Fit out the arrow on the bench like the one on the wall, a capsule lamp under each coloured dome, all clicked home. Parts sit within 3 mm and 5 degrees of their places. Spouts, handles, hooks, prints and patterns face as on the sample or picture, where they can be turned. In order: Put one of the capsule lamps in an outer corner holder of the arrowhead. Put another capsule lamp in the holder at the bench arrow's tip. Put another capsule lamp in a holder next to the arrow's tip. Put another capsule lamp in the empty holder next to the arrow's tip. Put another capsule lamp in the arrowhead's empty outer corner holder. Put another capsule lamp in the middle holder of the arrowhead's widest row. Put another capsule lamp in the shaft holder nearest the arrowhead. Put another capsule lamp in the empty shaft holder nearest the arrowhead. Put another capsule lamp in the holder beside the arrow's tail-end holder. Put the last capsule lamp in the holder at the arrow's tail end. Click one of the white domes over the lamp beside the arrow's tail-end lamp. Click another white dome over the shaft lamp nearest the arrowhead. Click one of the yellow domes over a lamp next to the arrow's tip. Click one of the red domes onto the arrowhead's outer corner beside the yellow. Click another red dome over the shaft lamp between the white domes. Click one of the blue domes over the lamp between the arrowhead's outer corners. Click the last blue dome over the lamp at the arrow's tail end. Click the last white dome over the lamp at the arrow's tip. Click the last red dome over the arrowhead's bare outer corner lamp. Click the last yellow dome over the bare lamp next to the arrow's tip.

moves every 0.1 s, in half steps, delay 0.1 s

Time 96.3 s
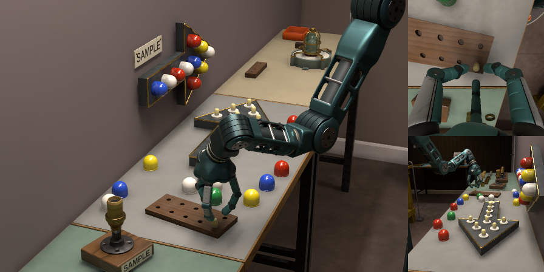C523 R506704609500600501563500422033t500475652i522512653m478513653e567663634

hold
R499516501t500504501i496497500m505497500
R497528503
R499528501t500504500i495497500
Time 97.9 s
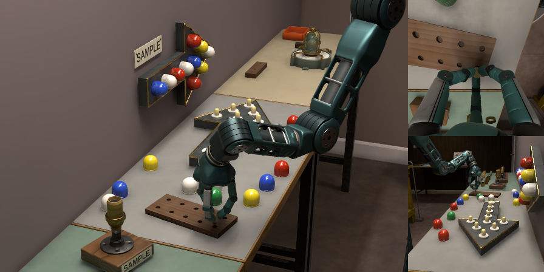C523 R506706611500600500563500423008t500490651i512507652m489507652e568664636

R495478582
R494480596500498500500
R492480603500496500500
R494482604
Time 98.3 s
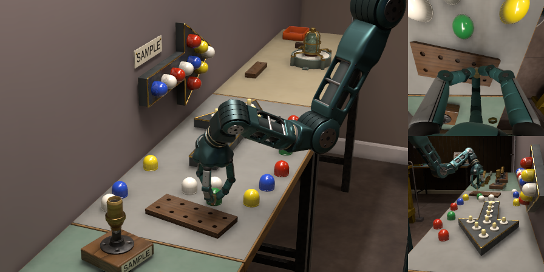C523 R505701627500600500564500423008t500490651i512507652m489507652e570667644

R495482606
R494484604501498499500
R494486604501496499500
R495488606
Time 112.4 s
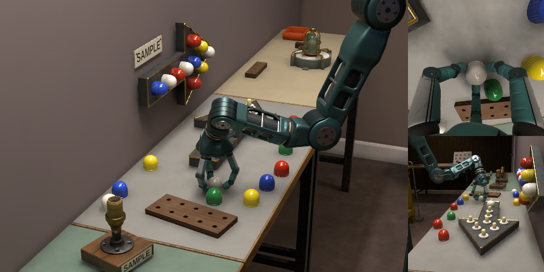C523 R506713661500600500532500405042t500471652i525515652m475514652e574672658

Rt500504500i496498500m504497500
Rt500505498i492495497m508495497
R500498500t500518492i476486487m524486487
R500488500t500529484i464479474m536479474
R499476501t500532482i461478470m539478470
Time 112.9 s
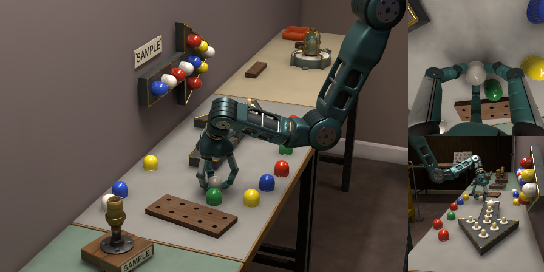C523 R506713661500600500532500405036t500474652i523513652m478513652e574672658

R499464508i462478471m537478471
R504456520m537479472
R506452543
R509452567
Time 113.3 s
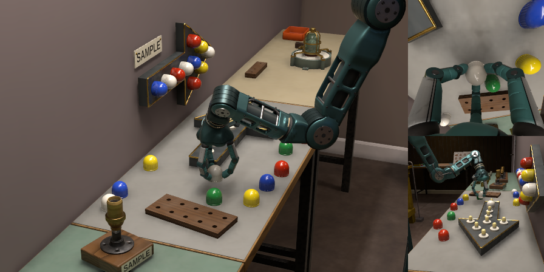C523 R507703666500600500532500405034t500474651i523513652m479512651e573671659

R512456586
R514462594
R514468600
R514474603
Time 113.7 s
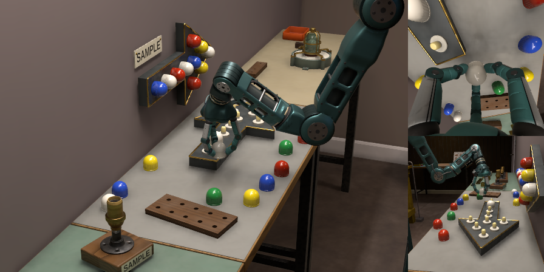C523 R509695683500600500532500405034t500474651i523513652m479512651e572671664

R513480606
R513484606
R513486606
R515490604
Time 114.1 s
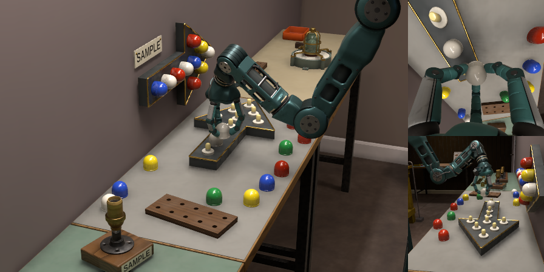C523 R512691706500600500532500405034t500474651i523513652m479512651e571670673

R513492606
R516496606
R515500604
R514504603
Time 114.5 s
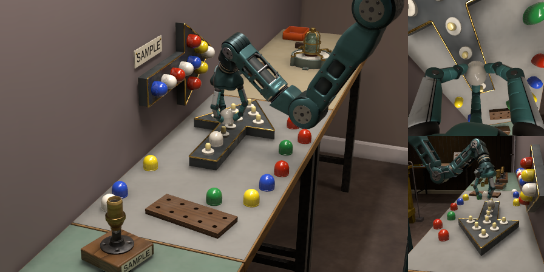C523 R516690732500600499532499405034t500474651i523513652m479512651e570667686

R513508593
R511514579
R507520553
R504520531501498501500
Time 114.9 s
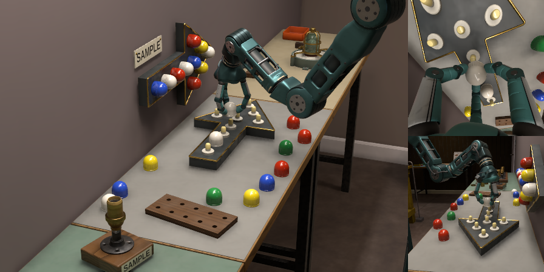C523 R519693749500600499532499405034t500474651i523513652m479512651e569664694

R502514514
R501508504
hold
hold
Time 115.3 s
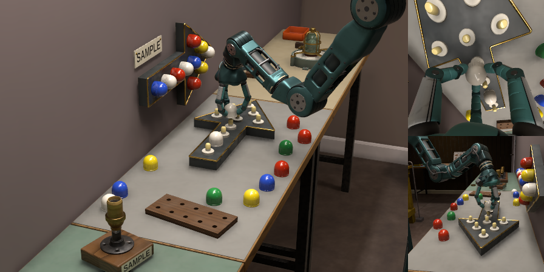C523 R519695751500600500533500406034t500474651i523513652m479512651e570664694

hold
R502512496
R502524493
R500530494
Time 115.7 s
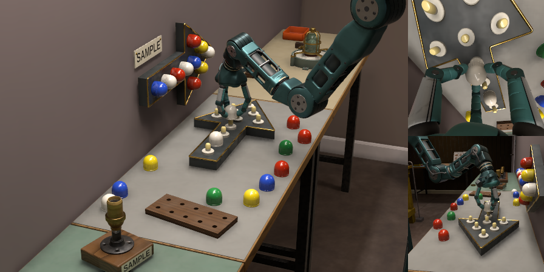C523 R519697750500600500533500406034t500474651i523513652m479512651e571664694

R500528497
R500524500
R500520500
R500518500
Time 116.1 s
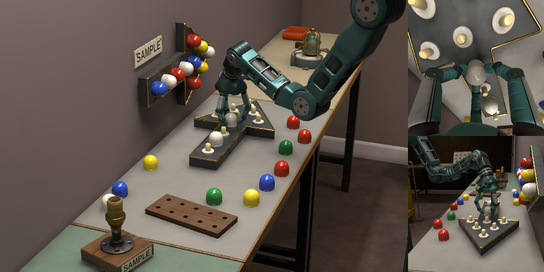C523 R519703750500600500533500406034t500474651i523513652m479512651e572666692

R501520499
R502524496
R503526495i462477472m537480473
R503534495
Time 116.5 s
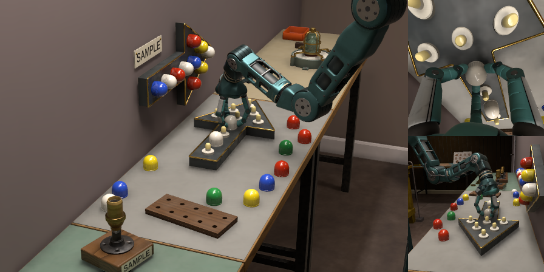C523 R519705750499600501533501406034t500474651i522513651m479512651e573666691

R505540493
R505540493
hold
hold
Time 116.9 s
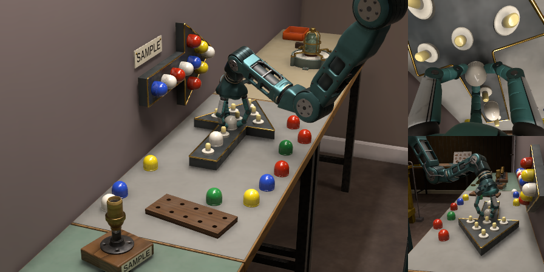C523 R519705750498600502533503406034t500474651i522513651m479512651e573667691

R502524496t500516493i479488489m521488489
R500510497t500499500i499500500m501500500
R499504499i500500501m499500500
R499498499t500499500i501500500
